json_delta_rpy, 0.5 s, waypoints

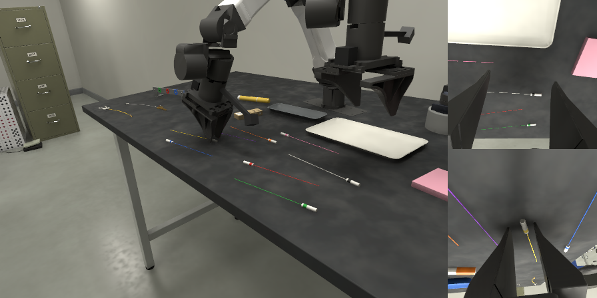R 474 -285 864, 16 -40 -90, 92 39 0, 28. L 268 -8 961, 0 1 -100, 3 100 1, 75. Camera 767 356 1142, -40 -82 -41, -88 47 -8

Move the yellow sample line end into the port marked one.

{"right": {"position": {"x": 1.1, "y": -0.3, "z": 0.0}, "rotation": {"roll": 0.0, "pitch": -0.3, "yaw": -0.1}, "grip": 0.06}}
